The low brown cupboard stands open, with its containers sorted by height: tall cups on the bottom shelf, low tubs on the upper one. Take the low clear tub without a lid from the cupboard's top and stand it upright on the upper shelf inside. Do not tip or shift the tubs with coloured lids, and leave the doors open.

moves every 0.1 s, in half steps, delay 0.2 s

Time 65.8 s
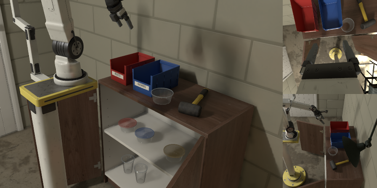C526 R483581593541585535568497427068

hold
R506508499502504504500
R516522501505512510493
R528540499509524515500
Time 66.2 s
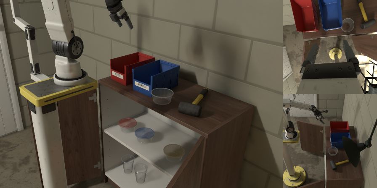C526 R483581593540585535568497427068

R540554496512532519489
R549568491514540523500
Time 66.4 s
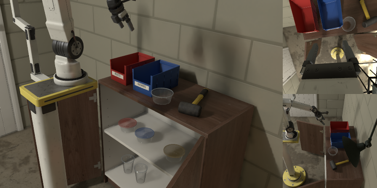C526 R485584593539586534564502423061

R557576487516548523494
R560582480518554522500
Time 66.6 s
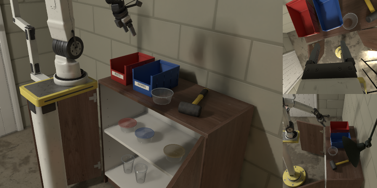C526 R490590593536587534554510416056

R558584477518556520494
R556586471516556519500
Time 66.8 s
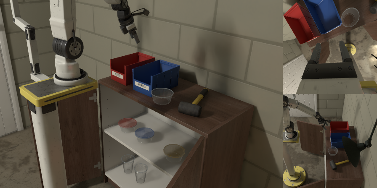C526 R496598591535588532536519409050

R551586465516556517494
R545588462516556517500
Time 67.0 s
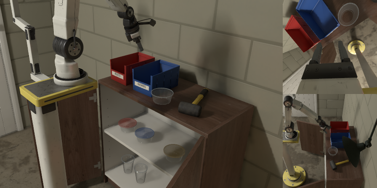C526 R502607589535589531516527405044

R538592460516556517494
R532594459513556515500
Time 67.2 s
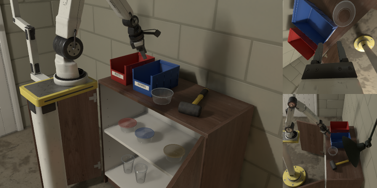C526 R507616585535589529494532406038

R526596455513556515500
R516592458513554513500
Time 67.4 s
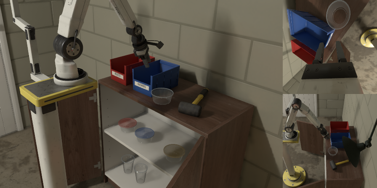C526 R511626581535590526474536411032

R508584461513548511500
R503568468511538509500
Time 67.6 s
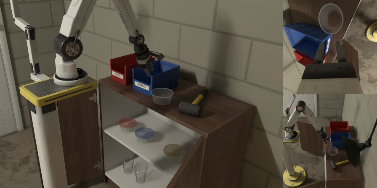C526 R513636577535591524454538420032

R500552478509528507497
R499532488505518506497
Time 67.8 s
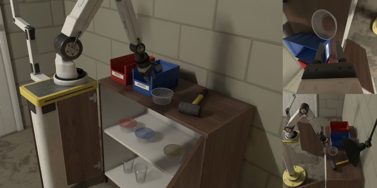C526 R514644573535591522441540430032

hold
hold
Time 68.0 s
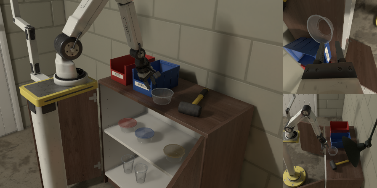C526 R514649571535591521434540437029

hold
hold
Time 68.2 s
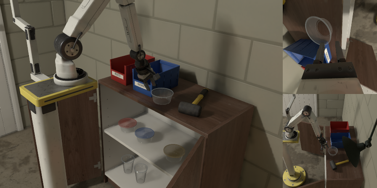C526 R514650571535591521432540438029

R506516501
R512532503500500500497
R517544506
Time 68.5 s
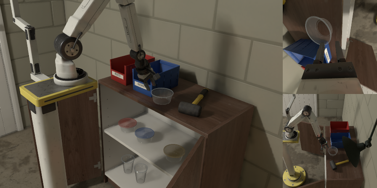C526 R514650571535591521432540438029

R517546508500500500497
R517546508
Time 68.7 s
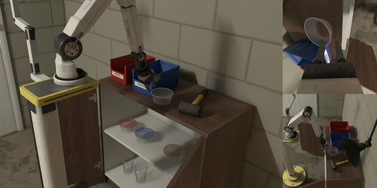C526 R515653571535592521432540438026

R517542508
R513536507
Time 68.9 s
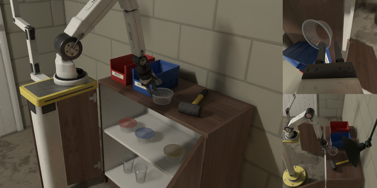C526 R517658572535592521432540438023

R511528507
R506516503
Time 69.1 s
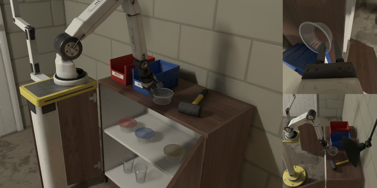C526 R519662573534592521432540438023

hold
hold
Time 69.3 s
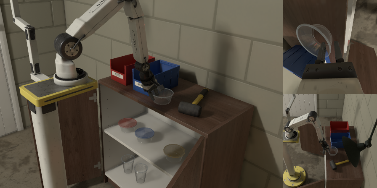C526 R520666574535592521432540438023

R500498500500500500497
hold
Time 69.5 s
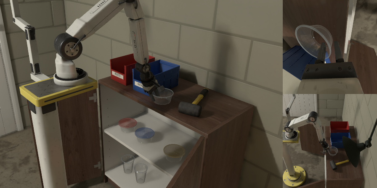C526 R520666574535592521432540438023

R500500500
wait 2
R500500500500500500497
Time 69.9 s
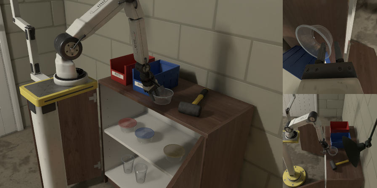C526 R520666574534592521432540438023

R500500500500500500497
R500500500500500500497
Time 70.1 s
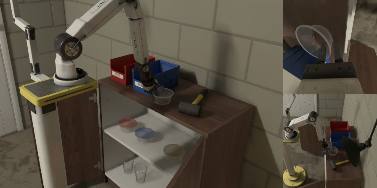C526 R520666574535592521432540438019

R500500500500500500497
R500500500500500500497
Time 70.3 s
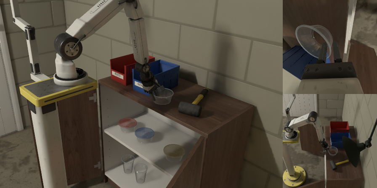C526 R520666574535592521432540438016

R500500500500500500497
R500500500500500500497
